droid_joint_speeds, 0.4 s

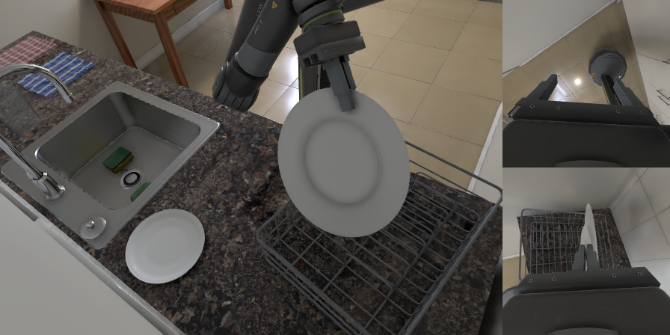R joints 46 44 118 44 -112 2, 585 -324 352, 70 1 -71, 34 -88 32, 3. L joints -5 145 140 -52 46 -144, 311 319 288, 0 0 -100, 0 -100 0, 110. Torso joints 813. Camera 935 -571 719, -62 12 -77, 35 93 -13

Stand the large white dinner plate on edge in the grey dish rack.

[0.29, -0.17, -0.53, 0.39, 0.08, 0.27, 1.00, 0.00, 0.00, 0.00, 0.00, 0.00, 0.00, 0.00, 0.000]
